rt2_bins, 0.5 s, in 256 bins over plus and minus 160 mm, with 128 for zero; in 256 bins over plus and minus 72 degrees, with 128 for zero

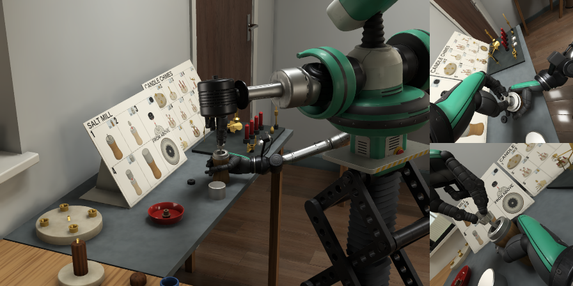R 427 285 65, 2 99 -10, 100 -1 5, 0, tips 15 36 121, 20 58 123, 5 40 115, -12 50 120, -28 96 107. L 423 245 157, -1 1 -100, -77 64 1, 7, tips 16 -33 124, 25 -54 126, 6 -56 125, -10 -42 56, -22 -42 51. Base. Camera -1098 1409 899, 75 -56 -37, -60 -80 0

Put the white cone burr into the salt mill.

0 128 128 128 128 128 128 255 128 128 128 128 128 128 128 128 128 128 128 128 128 128 128 128 127 111 128 128 128 255 128 128 128 128 128 128 128 128 128 128 128 128 128 128 128 128 128 128
